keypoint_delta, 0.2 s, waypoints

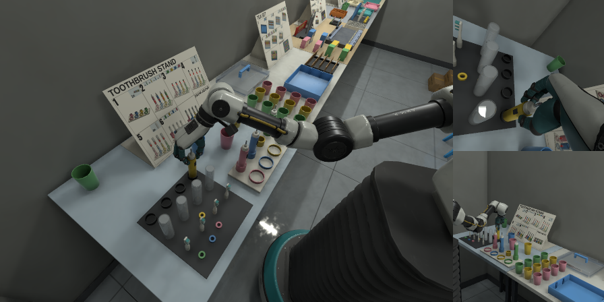R -74 536 422, 0 100 0, -89 0 -46, 20, tips 15 26 124, 25 61 126, 6 62 125, -10 41 58, -21 40 52. Base. Camera 643, 6 76 65, 100 -8 0

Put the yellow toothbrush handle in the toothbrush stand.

R500494500488500493514500506t503517496i497489497m500495498r499501498l500500499 B500500500
